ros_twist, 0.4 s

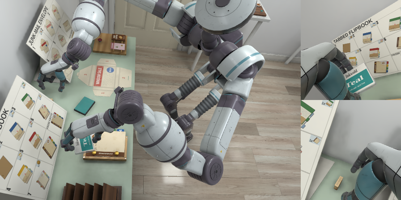R 886 -241 878, 25 20 -95, 86 -49 13, 37, tips 22 18 153, 22 97 155, 9 54 93. L 873 167 1029, 21 -2 -98, -96 20 -21, 63, tips 21 -15 153, 29 -97 155, 5 -98 154. Base. Camera 928 509 1773, -41 -42 -81, -84 52 15

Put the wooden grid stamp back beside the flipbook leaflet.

right_twist: {linear: {x: -0.173, y: -0.088, z: 0.107}, angular: {x: -0.68, y: -0.30, z: 0.61}}
right_gripper: {position: 0.037}
right_thumb: {thumb_x: 0.000, thumb_y: 0.000, thumb_z: 0.000}
right_index: {index_x: 0.000, index_y: 0.000, index_z: 0.000}
right_middle: {middle_x: 0.000, middle_y: 0.000, middle_z: 0.000}
left_twist: {linear: {x: -0.050, y: -0.188, z: -0.123}, angular: {x: 0.07, y: 0.13, z: -0.56}}
left_gripper: {position: 0.048}
left_thumb: {thumb_x: 0.000, thumb_y: 0.000, thumb_z: 0.000}
left_index: {index_x: 0.000, index_y: 0.000, index_z: 0.000}
left_middle: {middle_x: 0.000, middle_y: 0.000, middle_z: 0.000}
cmd_vel: {linear: {x: 0.000, y: 0.000}, angular: {z: 0.000}}
